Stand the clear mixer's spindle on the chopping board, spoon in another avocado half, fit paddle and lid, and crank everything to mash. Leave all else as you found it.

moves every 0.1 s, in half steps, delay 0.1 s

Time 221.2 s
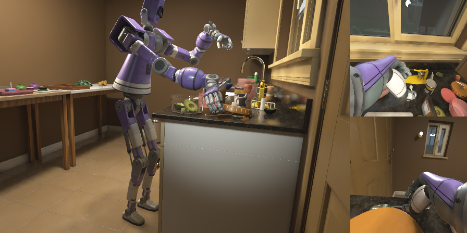C511 R551537495530578446447466422024t515525624i521564626m504564625r488564621e483494573 L582455655492579439401500513044t515483624i524423626m506424625r490460566e536470736

Rt500504500
hold
hold
hold
R499486502t500495500i500505500m500505500r500505500
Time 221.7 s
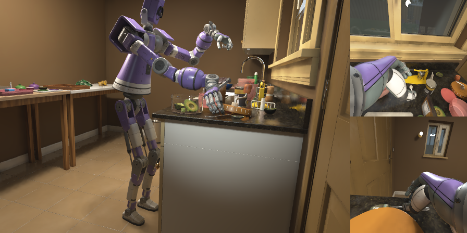C511 R551537495530578446447466422020t515529624i521564626m504564625r488565621e483494573 L582455655492579439401500513044t515483624i524423626m506424625r490460566e536470736

R498470503
R495460504500498500500t500496500
R493456505501496498500
R485456503504486498500
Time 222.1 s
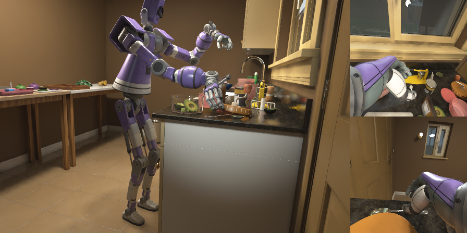C511 R551532496531578446448466422029t515524624i521569626m504569625r488570621e481497573 L582455655492579439401500513044t515483624i524423626m506424625r490460566e536470736

R478452501508474498500t500498500i500503500m500503500r500502500
R471452502509468496500t500492500i500508500m500508500r500508500
R471450502510464494500t500491500i500509500m500509500r500509500
R473454503511464493500e432520470
